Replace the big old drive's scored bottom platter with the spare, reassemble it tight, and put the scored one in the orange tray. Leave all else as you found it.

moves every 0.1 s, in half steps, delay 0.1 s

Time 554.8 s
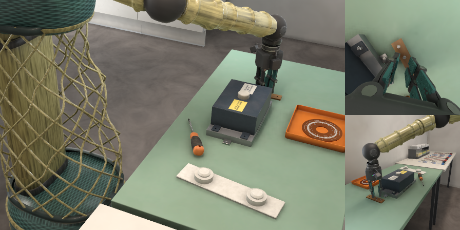C533 R590714625500600500593500537025e498612561

hold
R500508500500500500494
R502520500
R502522500
R500512500
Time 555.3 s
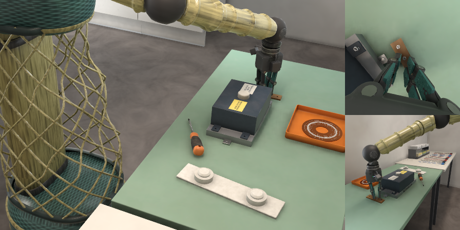C533 R591717625500600500593500538019e498613562

hold
R500498500500500500481
hold
R500500500
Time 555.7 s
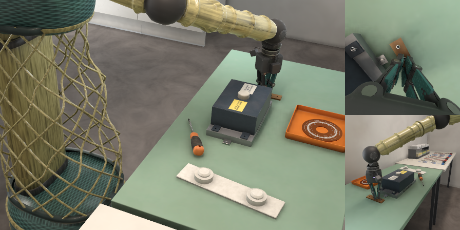C533 R591717625500600500593500537008e499614562

hold
hold
R500496500
R500494502
hold
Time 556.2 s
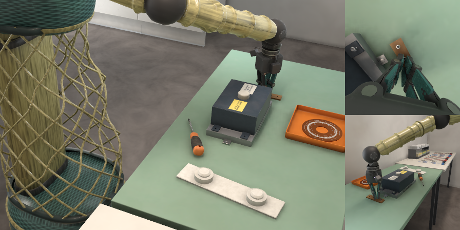C533 R591717625500600500593500538007e499614562

R500498500
hold
hold
R500486500
R498472500e500488492
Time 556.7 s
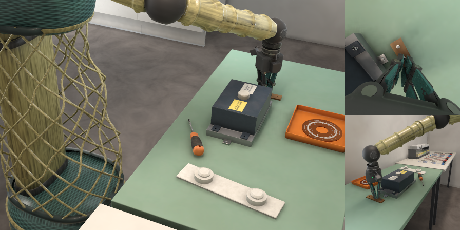C533 R591716625500600500593500537007e499614562

R499456498e496480484
R497446489500504500500e495470478
R492432467500512500500e488456460
R483422444500520500500e475450438
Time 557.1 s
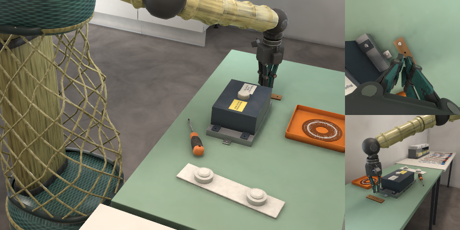C533 R590706623500600500594500535007e498609559

R477424422500524500500e463450425
R470436406501524502500e456458421
R466450398501526502500e448462419
R465460394500526502500e447470423
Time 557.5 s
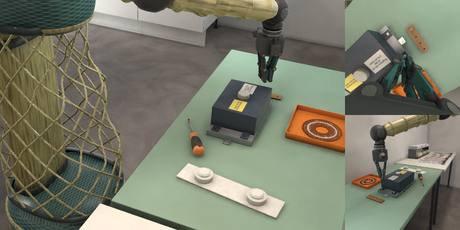C533 R584691606501600500598499518007e490598543

R462472391500524502500e443478424
R460480389500524502500e438482427
R460486389500524500500e437486430
R458496388500524500500e436492434
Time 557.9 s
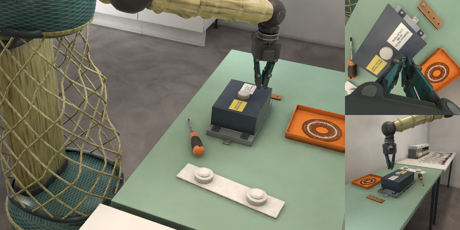C533 R576685582500600500600500499007e478593526

R456512390500524502500e437500441
R457522392500526502500e439504447
R459540401500526500500e445512455
R463556412498526500500e450526462
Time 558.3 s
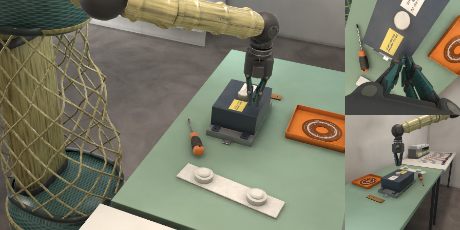C533 R566688558500600500598500480007e463592513

R471578445500526500500
R483586477500524500500
R494572499498518500500e508534508
R500548508498510500500e506528508
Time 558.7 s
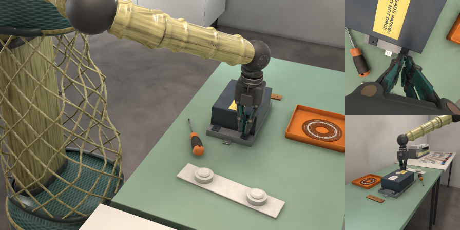C533 R561705548500600500593500462007e457599509

R499520510
R499506504
hold
hold
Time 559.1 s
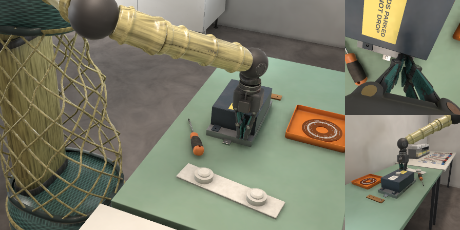C533 R561710549500600500592500460007e458603510

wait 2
R500498502
hold
R501498502
hold
R500498500500502500500
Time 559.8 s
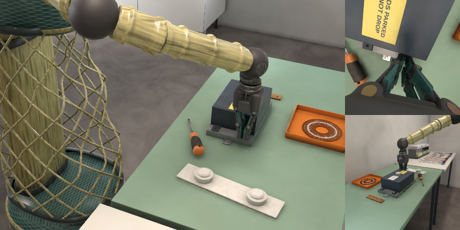C533 R561710549500600500592500460007e458603510

hold
R500502500
R500506500
R498510500
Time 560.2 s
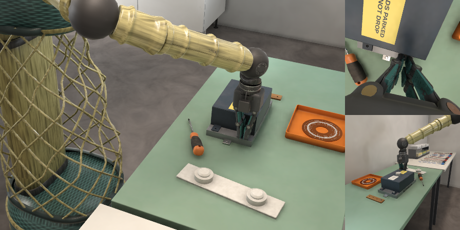C533 R561710549500600500591500459007e458603510

R498510500
R500510500500502500500
R500510502
R500508502
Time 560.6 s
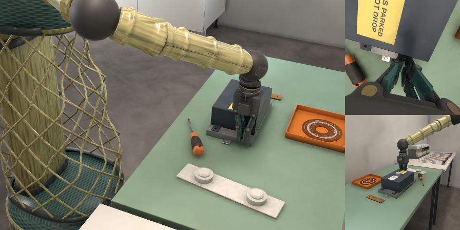C533 R561712549500600500591500459007e458604510

hold
hold
R500502502500500500514
hold
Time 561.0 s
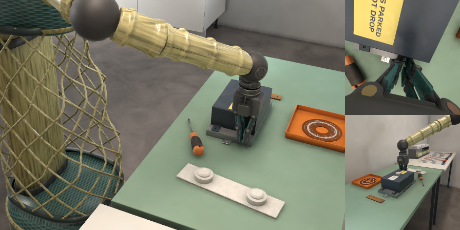C533 R561713549500600500591500458007e458604510

hold
R500502500
R500488500
R500468500e495486495
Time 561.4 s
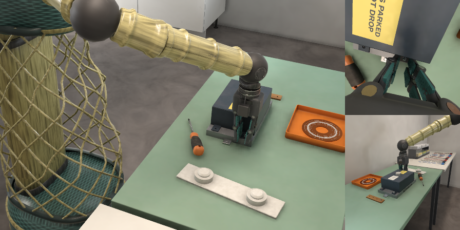C533 R561713549500600500591500458022e458604510

R497444497500482502500e486476488
R492428492498452501500e485462486
R492424500498424501500e488456489
R496434516497404503500e497464495
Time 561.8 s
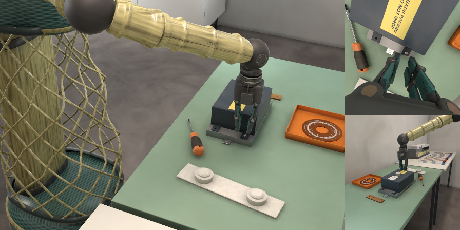C533 R560700548500600499598500482022e456599508

R504448534497394503500e509474504
R511458546497388503500e519478513
R516460558499386504500e528478521
R516470568500388506500e534486527
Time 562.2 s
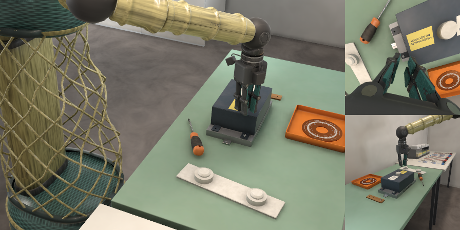C533 R561689555500600497581502559022e457592509

R518478577500388506500e540494531
R523478578501386502500e541490533
R521490580501386502500e546494538
R522494584501388504500e544504540
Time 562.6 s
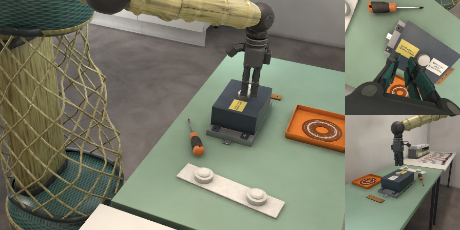C533 R565684572499600497508503600022e466589515

R524496584501388504503e545510542
R522504584501388502500e544510544
R522506584503390503500e542506546
R521510582503390503500e543510548
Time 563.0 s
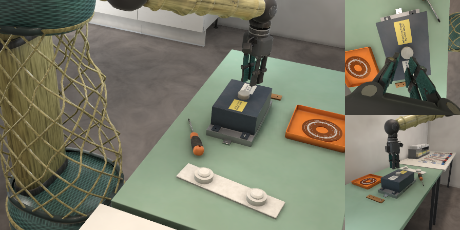C533 R570684590498600497431501572025e476591525

R521516582504390501500
R520522577502392500500
R519524573502390500500e533526548
R514532567502392500500e528538542
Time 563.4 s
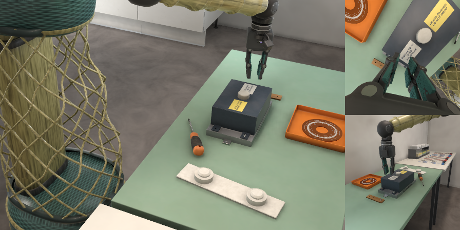C533 R575688607498600498400498497025e485592536

R511540563504392501500e527536542
R510544558504394501500e525534541
R507550553502394499500e521534538
R504552549502394499500e518530535
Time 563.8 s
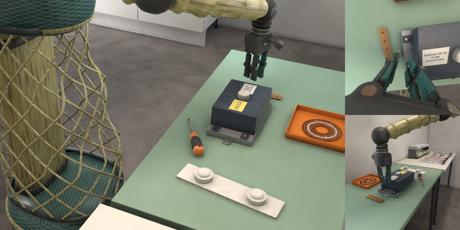C533 R578697621498600499433498425025e492600546

R500558539502398499500e513534530
R499558535502402499500e510536527
R499550527500418498500e507530522
R498538518500440498500e503522513
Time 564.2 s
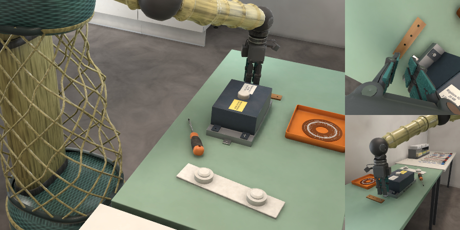C533 R578709629499600500502500400025e495608553

R499520510500464498500
R499506504
hold
R500500500500500500500
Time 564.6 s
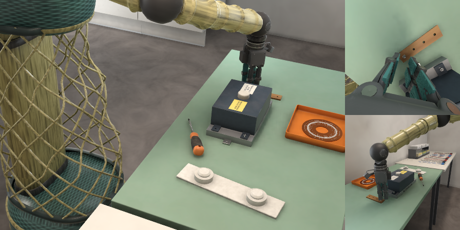C533 R578713631500600500525500403025e496611555

hold
hold
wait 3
R500500498
hold
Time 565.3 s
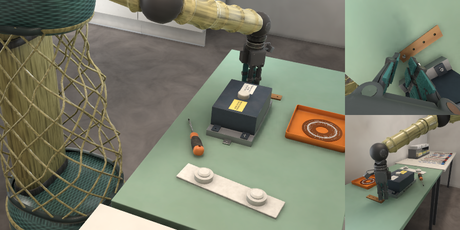C533 R578714631500600500525500403025e496611555

hold
hold
R500508502500498500495
R500516502
R500518502
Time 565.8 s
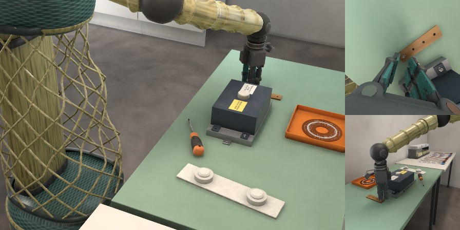C533 R578714631500600500525500403022e496611556

R500514502
R498508501
hold
R500500500
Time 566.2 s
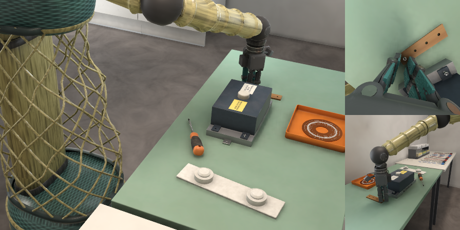C533 R578717631500600500526500403020e496612557

R500500500500500500480
hold
hold
hold
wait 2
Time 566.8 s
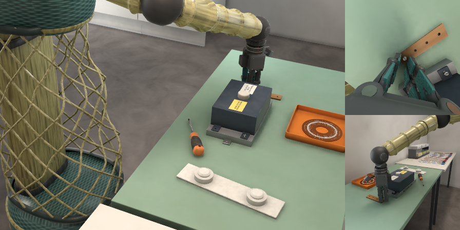C533 R578717631500600500525500403019e496612556

hold
hold
hold
R500496500
R500494500
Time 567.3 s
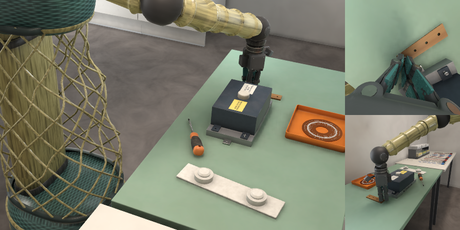C533 R578717631500600500525500403007e496612556

R500494500
hold
hold
hold
R500486500e496500493
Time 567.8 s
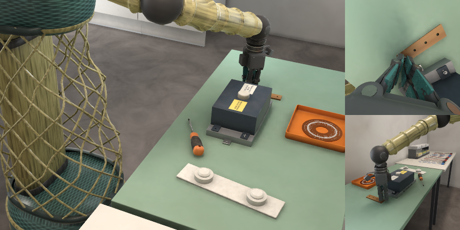C533 R578716631500600500525500403007e496612556

R500468500500506500500
R498452491500530500500
R494442482502556500500e489468470
R488442472502576500500e485470463
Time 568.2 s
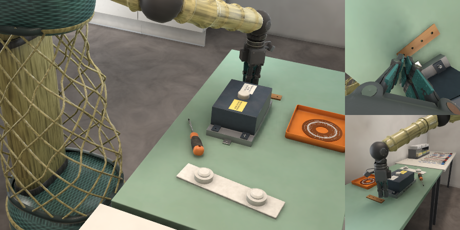C533 R578710630500600500516500401007e496608554

R487444462500592502500e481466460
R483448454500598502500e478470457
R479452451500600502500e474472454
R476458447500600500500e468472448
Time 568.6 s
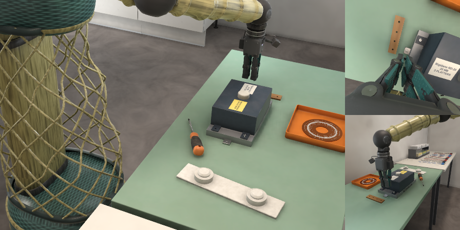C533 R575698622500600500453500412007e491602545

R474466442502600500500e466476448
R473468437502602500500e462476447
R469474434500602502500e459484448
R468476430500602502500e454482445
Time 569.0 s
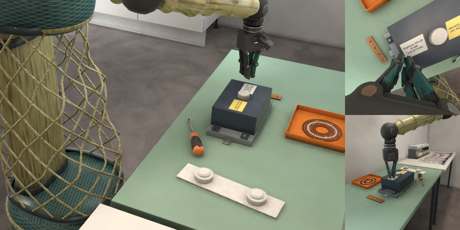C533 R569690610501600500405501470007e483596533

R465482427500604502500e450484444
R463486425500604502500e448486445
R462488422502604500500e447486447
R460496424500606500500e442492446
